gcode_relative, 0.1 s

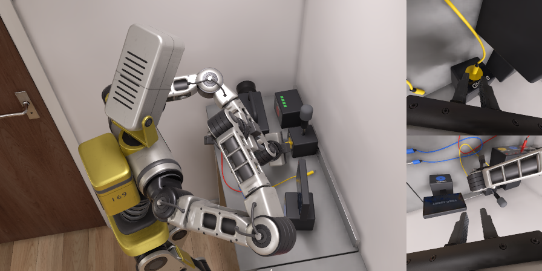R 340 -157 1205, 56 12 -82, 16 96 24, 24. L 536 -28 931, 68 38 -63, 23 70 67, 22. Base. Camera -77 -821 2186, 23 60 -77, 89 -44 -8

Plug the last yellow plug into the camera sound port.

T2 G91 G1 X-0.4 Y-0.3 Z0.6
